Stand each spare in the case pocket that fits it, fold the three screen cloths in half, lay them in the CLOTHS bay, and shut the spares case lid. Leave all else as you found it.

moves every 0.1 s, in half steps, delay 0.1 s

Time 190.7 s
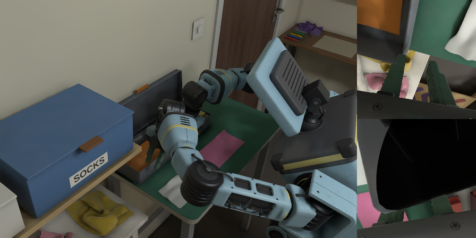C536 R519721516489599501420490560030e584674565 L492721479474595481580510440030e526676415

R532534473497500488500 L533534475502500484500
R528538475497500488500 L530538478502500486500
R523538479497500488500 L526538480504500485500
R516532486499500492500 L518532486508500483500
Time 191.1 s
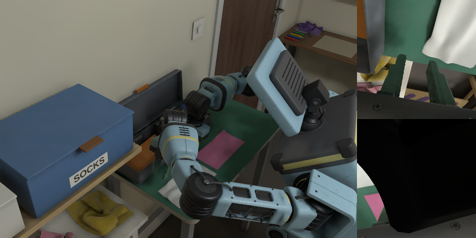C536 R526730510498600498420499560030e582679564 L499729473486598483580501440030e526681409

R510526493499500494500 L508526492512500484500
R505524496e497510497 L504524498514500483500
R501524497498500496500e496508495 L501524497514498483500
R500522500498500496500 L500522500514498487500
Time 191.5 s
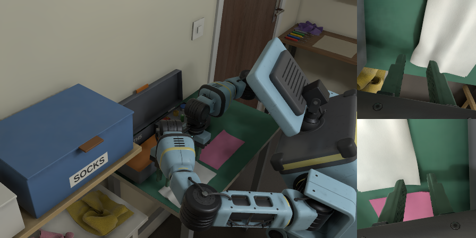C536 R528734508501600498420502560030e581681564 L500734472497600491580497440030e526685404

R501516502498500496500 L499518498511500491500
R500508500
R500502500 L500502500501500497500
hold
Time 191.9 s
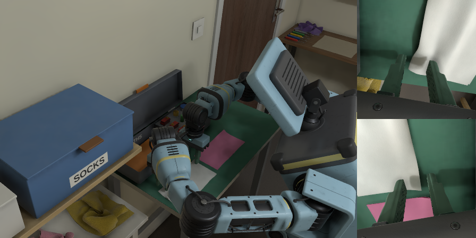C536 R528737508503600497420504560030e581683564 L500737472503600498580496441030e526688402

hold
R500504500 L500504500
R502508499 L500508500
R504510498 L500512500
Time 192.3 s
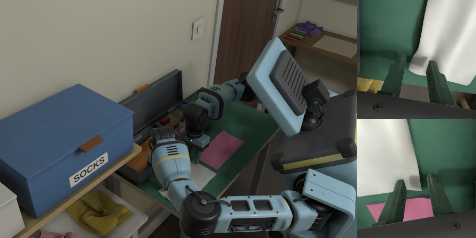C536 R528738508503600497420504560030e581683564 L500738472503600497580496441030e526688402

R502510499 L500510500
R501510497 L500508500
R501508497 L500508500
R500506500 L500506500
